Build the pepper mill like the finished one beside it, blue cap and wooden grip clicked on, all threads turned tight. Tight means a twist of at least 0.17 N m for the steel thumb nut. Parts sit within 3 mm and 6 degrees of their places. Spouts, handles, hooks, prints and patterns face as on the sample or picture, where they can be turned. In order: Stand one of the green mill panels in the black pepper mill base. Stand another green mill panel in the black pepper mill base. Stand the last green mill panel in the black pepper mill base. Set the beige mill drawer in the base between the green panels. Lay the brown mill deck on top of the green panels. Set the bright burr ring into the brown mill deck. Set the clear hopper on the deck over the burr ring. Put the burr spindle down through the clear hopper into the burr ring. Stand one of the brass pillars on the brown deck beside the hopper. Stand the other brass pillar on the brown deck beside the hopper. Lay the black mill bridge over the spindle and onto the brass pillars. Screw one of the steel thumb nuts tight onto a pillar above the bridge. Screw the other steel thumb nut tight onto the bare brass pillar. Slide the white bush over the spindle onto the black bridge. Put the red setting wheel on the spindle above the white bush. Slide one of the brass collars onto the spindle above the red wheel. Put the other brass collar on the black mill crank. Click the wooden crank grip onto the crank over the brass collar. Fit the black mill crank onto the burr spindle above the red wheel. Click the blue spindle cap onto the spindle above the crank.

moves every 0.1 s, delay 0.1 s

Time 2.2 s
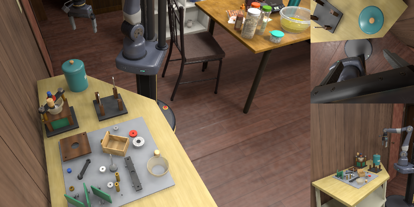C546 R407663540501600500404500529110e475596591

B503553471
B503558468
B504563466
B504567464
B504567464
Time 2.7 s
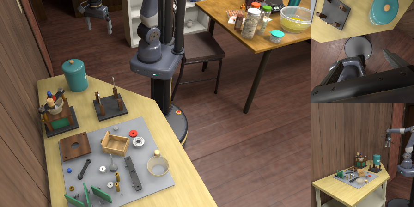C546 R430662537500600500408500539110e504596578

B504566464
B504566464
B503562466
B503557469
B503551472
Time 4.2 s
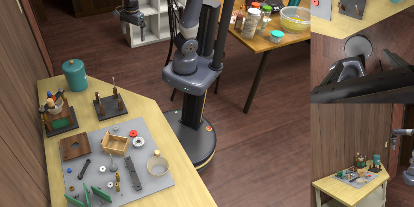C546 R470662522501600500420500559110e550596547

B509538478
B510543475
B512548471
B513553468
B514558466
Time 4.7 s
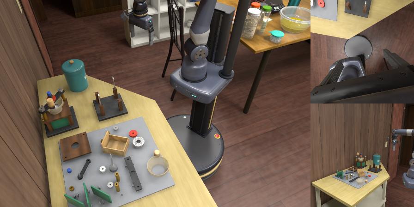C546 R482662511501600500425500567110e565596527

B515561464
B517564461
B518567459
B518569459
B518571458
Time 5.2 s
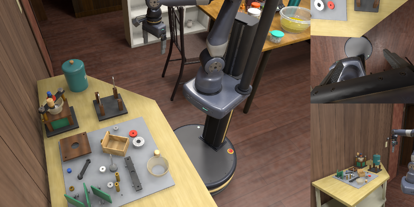C546 R498662493501600500436500577110e582596497

B518571458
B518571457
B518571458
B518569459
B518567460
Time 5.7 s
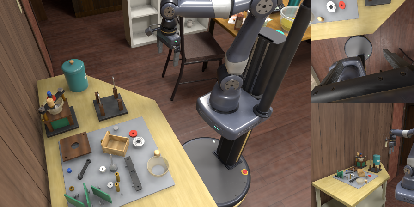C546 R512662471501600500449500586110e596596461

B517564461
B515561464
B514557466
B513553468
B512548471
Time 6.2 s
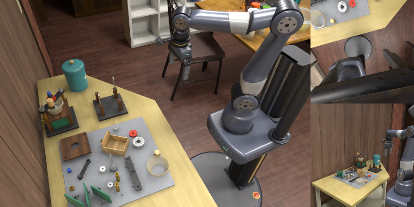C546 R521662449501600500461500592110e603596429

B510543474
B509537478
B507531482
B506525486
B504519489
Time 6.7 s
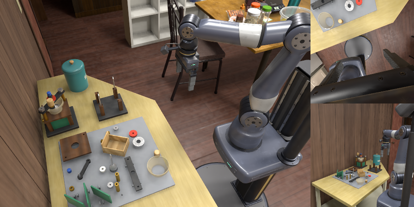C546 R525662435501600500469500595110e605596410

B503512493
B501505497
hold
hold
hold
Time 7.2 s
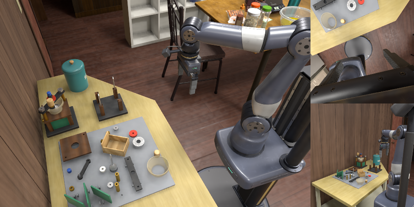C546 R526662433501600500471500596110e605596407

hold
R489501494500501500460
R477502487500502500460
R463504480500504500460
R454505475500505500460
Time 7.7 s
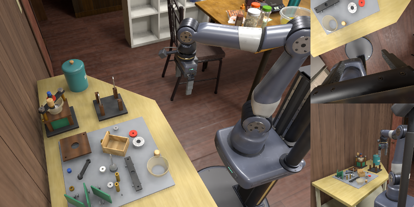C546 R520663429501600500473500596092e598595409

R448505471500506500460
R445505470499506501460
R445506470499506501460
R446506470500506501461
R447505470500506501500
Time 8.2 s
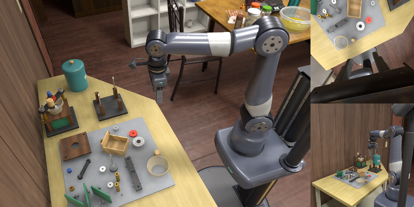C546 R492666413501600500484500599047e572599410

R452504473499505501500
R464503481499504501500
R476502487500503501500
R489501494
R496500498
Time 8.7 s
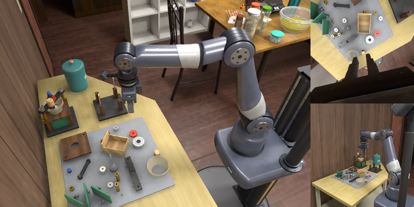C546 R471668402500600501491500600022e555605407

hold
hold
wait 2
R502499501
R502499502
hold
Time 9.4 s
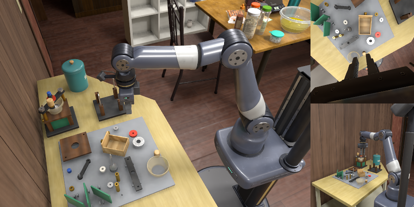C546 R471668402500600500491500600022e555605407

R501499501
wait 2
R494499492500502502500
R485500482501505504500
R475506470503507507500
R468513463503509509500
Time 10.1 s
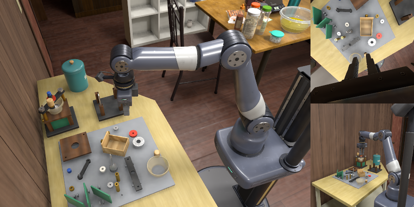C546 R467668397496600502496498600022e552607404

R464518458503510510500
R462521456503511511500
R462522455503511512500
R462522455502511512500
R462523456501511512500
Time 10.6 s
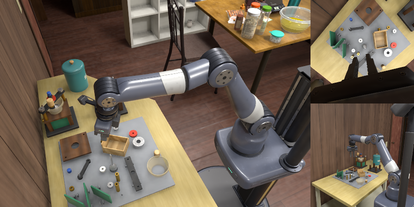C546 R447679373478597511517493598022e538619391

R463524457501510512500
R464527458501510512500
R466531460500509511500
R470538465500508510500
R474544470500507509500
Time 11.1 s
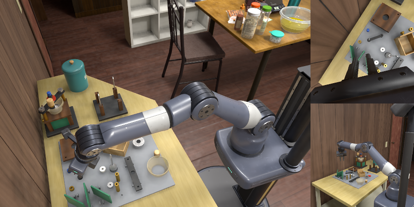C546 R427694350462591518536497593022e524642375

R481548479500505507500
R488548487500503505500
R494539494
R498527498
R500512501
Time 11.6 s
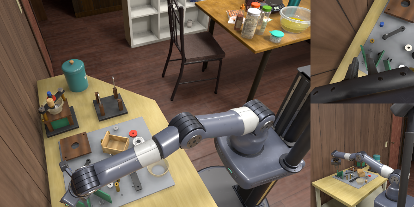C546 R419718341455587521542500591022e519658369

hold
R501499501
hold
R501501501
R502507502500500501500
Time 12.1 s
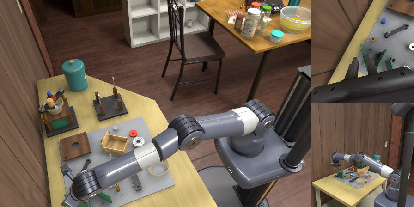C546 R419720341455587521542500591022e519659369

R503513503
R503516503
R502516502
R501513501
R501509501
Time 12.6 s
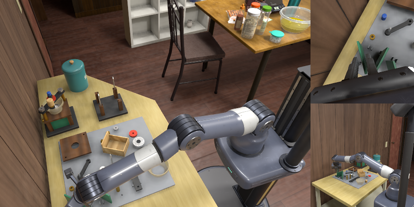C546 R420728342454586521542500591022e519659369

hold
hold
hold
R501499501499500500478
hold
hold
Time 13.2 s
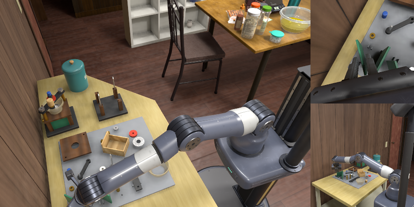C546 R420729342454587521542501591022e519659369

hold
hold
hold
hold
hold
